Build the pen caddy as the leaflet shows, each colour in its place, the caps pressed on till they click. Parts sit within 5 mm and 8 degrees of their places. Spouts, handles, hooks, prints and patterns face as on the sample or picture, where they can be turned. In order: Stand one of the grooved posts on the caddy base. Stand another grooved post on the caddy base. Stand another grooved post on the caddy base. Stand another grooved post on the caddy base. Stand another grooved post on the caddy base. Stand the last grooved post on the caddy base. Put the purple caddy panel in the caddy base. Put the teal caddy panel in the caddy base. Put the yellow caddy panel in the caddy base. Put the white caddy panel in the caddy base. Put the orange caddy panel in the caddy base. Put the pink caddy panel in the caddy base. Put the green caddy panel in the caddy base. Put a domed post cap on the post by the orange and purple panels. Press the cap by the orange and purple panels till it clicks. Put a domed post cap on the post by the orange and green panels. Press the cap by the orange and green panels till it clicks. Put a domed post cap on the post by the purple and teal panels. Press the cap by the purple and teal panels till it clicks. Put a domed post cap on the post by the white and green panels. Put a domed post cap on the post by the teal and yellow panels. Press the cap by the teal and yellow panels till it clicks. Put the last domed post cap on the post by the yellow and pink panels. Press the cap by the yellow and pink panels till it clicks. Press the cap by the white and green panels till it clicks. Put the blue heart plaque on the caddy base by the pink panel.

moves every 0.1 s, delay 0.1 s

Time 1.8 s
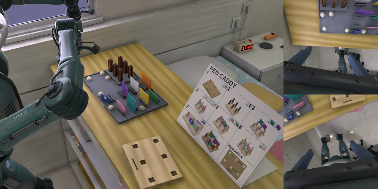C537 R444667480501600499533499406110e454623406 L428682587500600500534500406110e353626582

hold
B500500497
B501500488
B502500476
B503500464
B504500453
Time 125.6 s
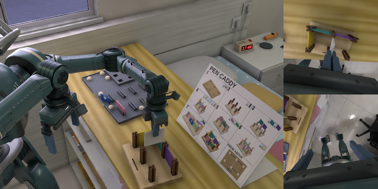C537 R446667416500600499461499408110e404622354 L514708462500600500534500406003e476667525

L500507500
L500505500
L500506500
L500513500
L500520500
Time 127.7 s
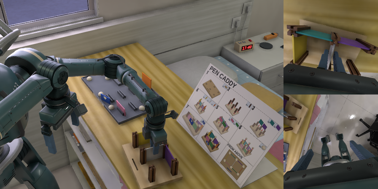C537 R446667416500600499461499408110e404623354 L514730462500600500534500406016e475675526

L500476504500501500500
L499471517500505500500
L498473530500510500504
L498484542500513500500
L498495549500515500500
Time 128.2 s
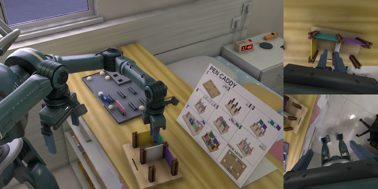C537 R446667416500600499461499408110e404623354 L514717471501600500524500403020e473671532

L497500552500517500500
L497500552501517500500
L497500552501516500500
L497501552500516500500
L498500552500516500500
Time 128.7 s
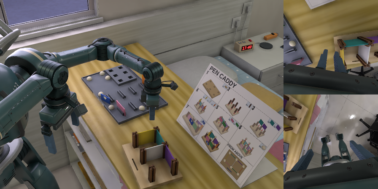C537 R446667416500600499461499408110e404623354 L513717500501600500494500400020e462670552

L498500552501516501500
L497500552501516501500
L497500552500516500500
L497500552500516500500
L497500551500517500500
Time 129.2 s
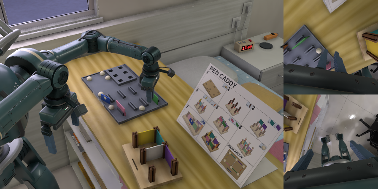C537 R446667416500600499461499408110e404623354 L512717528501600500465500406020e449668566

L498500551500517500500
L498500552501516500500
L497500552501516500500
L497500552500516500500
L498500552500517500500
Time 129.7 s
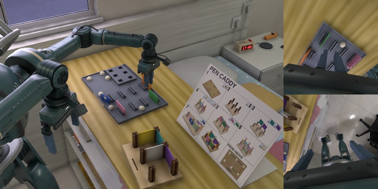C537 R446667416500600499461499408110e404623354 L511717557500600500438500422020e438665572

L498500552501517500500
L497501551501516500500
L497503548501515500500
L498510532500511500500
L500516516
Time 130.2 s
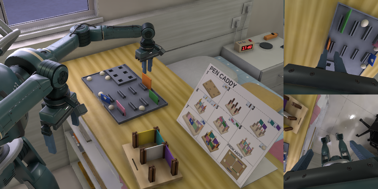C537 R446667416500600499461499408110e404623354 L510718584500600500418500442020e436665574

L500512505501502500500
hold
hold
hold
L500510501500499500500
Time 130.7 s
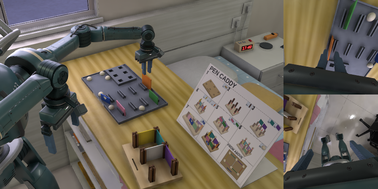C537 R446667416500600499461499408110e404623354 L510722586500600500416500445020e436665574

L500520501
L500523501499499500500
L500520500
L500512500
L500504499
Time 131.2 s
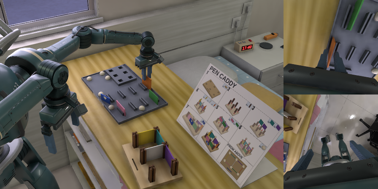C537 R446667416500600499461499408110e404623355 L510732586500600499417500444020e437666573

hold
L500500500500500500480
hold
hold
hold
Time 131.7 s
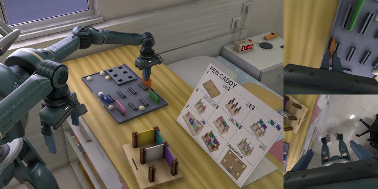C537 R446667416500600499461499408110e404623355 L510732586500600499417500444004e437667573

L500498500
L500490500
L500480499
L501469492500499500500
L502463483500497500500
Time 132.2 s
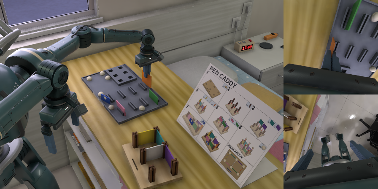C537 R446667416500600499461499408110e404623355 L510726586500600499417500444003e437666573

L503470467500492500500
L505482453500487500500
L506489447500485500500
L505492445500485500500
L505493445500486500500
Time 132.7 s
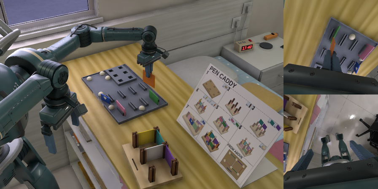C537 R446667416500600499461499408110e404623355 L512714564501600500430501429003e437665573

L505493445499486500500
L506493445499485500500
L506493445499485500500
L506493445500486500500e524501484
L505493445500486500500e526500480
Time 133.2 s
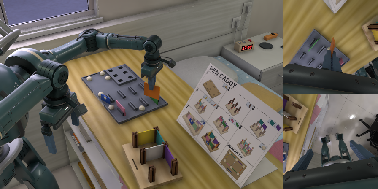C537 R446667416500600499461499408110e404623355 L514710534501600500452500412003e446668567

L505492445499485500500
L505493446499485500500
L506493446500486500500
L506493445500486500500
L506493445499485500500
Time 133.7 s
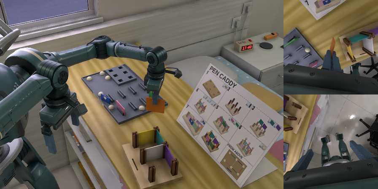C537 R446667416500600499461499408110e404623355 L517706503501600500477501403003e461669554

L505493445499485500500
L505493446500486500500
L506492445500486500500
L506492445500486500500e518490456
L505493446500486500500e515485456
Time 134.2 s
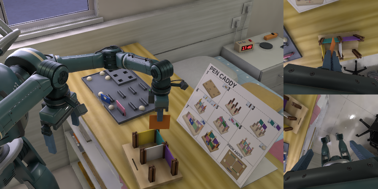C537 R446667416500600499461499408110e404623355 L519702473500600500504500400003e473669532

Re500500500 L505493446499485500500e511485454
L505495446499486499500
L505504451500487499500
L504515459500489500500
L502520475500494500500
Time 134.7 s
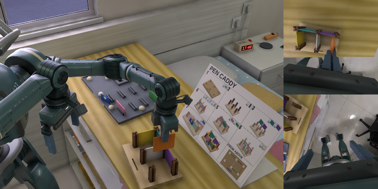C537 R446667416500600499461499408110e404622355 L521701445500600500530500404003e478663506

L501519491
L500511499
L500504501499500500500
hold
hold
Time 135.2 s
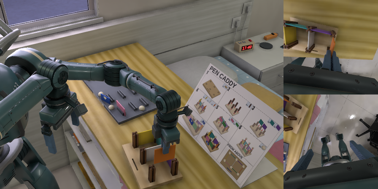C537 R446667416500600499461499408110e404622355 L522707441500600500533500406003e478667501

L499504500501500499500
L499508501
L500509501500499499500
L500507500
L500506500
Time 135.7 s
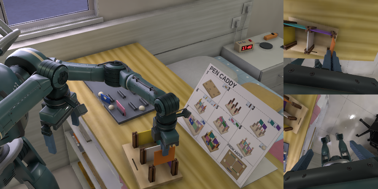C537 R446667416500600499461499408110e404623354 L521710441502600500534500406003e478668501

L500506500
L500512500
L500520500
L500526500
L500527500e499509502
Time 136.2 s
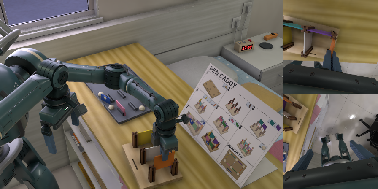C537 R446667416500600499461499408110e404623354 L521717441502600500534500406003e478671502

L500526500
L500522500
L500516500
L500510500
hold
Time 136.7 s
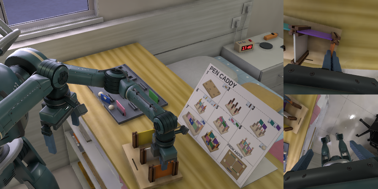C537 R446667416500600499461499408110e404623354 L522729441502600500534500406003e477676502

hold
hold
L499501500500500500513
hold
L500500500
hold
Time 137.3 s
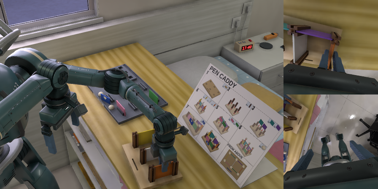C537 R446667416500600499461499408110e404623354 L521729441502600500534500406016e477677502

L500497500
L500487500
L499475502500501500500
L496468509500504500500
L492469518500507500504
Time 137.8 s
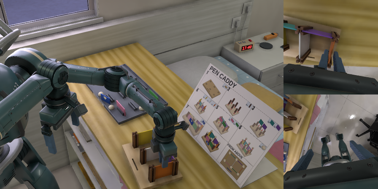C537 R446667416500600499461499408110e404623354 L521722442502600500532500405016e478674503

L487481528500511500500
L484493536501515501500
L482501541501517501500e492499544
L481502541500518500500
L480503542500518501500
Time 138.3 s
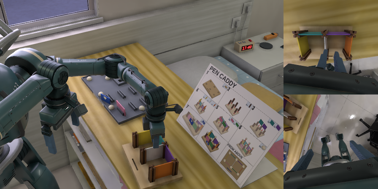C537 R446667416500600499461499408110e404623354 L513715460502600500507500400020e476672521

L480503542500518501500
L481503541500517501500
L481503542501517501500
L481503541501517501500
L481503541500518500500
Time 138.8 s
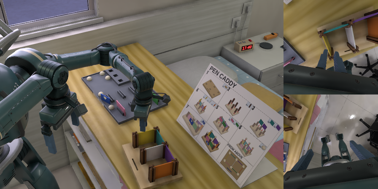C537 R446667416500600499461499408110e404623355 L503717483502600500474500403020e467672545

L481503542500518500500
L481503542501517501500
L481502541500517501500
L481503541500517501500
L481503542500518500500
